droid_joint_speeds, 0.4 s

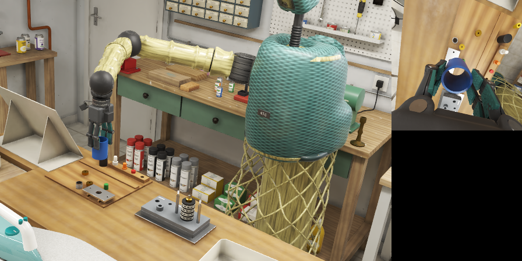R joints 102 52 78 95 -84 -86 -56, 794 -317 227, 0 -1 -100, -99 -14 0, 55. Torso joints 696. Camera 1878 1053 1042, -70 -59 -39, -67 74 9

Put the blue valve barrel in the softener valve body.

[-0.02, -0.22, 0.04, 0.21, 0.01, 0.03, 0.42, 0.56, 0.006]
